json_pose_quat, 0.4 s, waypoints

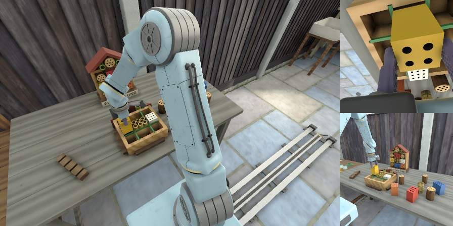R 499 72 155, 0 0 -100, 100 0 0, 47. Base. Camera 7 143 716, 57 -35 -74, -53 -85 0
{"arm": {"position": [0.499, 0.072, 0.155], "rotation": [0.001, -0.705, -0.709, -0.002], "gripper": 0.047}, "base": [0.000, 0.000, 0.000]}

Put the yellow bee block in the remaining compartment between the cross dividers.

{"arm": {"position": [0.500, 0.072, 0.139], "gripper": 0.036}}
